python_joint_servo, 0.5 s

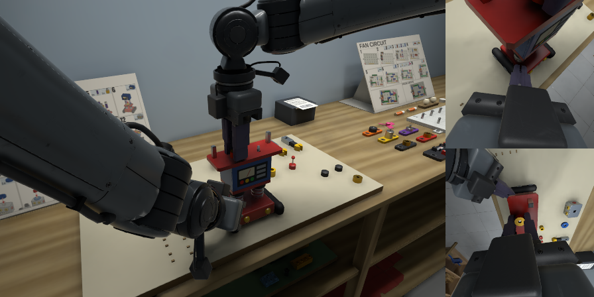R joints -1 6 -58 90 -23 -83 -23, 212 55 183, 0 0 -100, 97 25 0, 21. L joints -27 18 -39 72 4 8 -1, 178 80 66, 58 -48 -66, -64 -77 0, 3. Torso joints 760. Base. Camera -219 195 430, 85 -23 -47, -28 -96 -4
right.servo_j([-0.011, 0.112, -1.020, 1.563, -0.398, -1.450, -0.400])
right.gripper.move(0.021)
left.servo_j([-0.473, 0.314, -0.678, 1.263, 0.078, 0.145, -0.012])
left.gripper.move(0.003)
torso.move(0.760)
base.move(0.000, 0.000, 0.000)

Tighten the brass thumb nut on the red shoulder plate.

right.servo_j([0.017, 0.110, -1.014, 1.547, -0.575, -1.438, -0.584])
right.gripper.move(0.036)
left.servo_j([-0.469, 0.309, -0.678, 1.250, 0.077, 0.138, -0.012])
left.gripper.move(0.006)
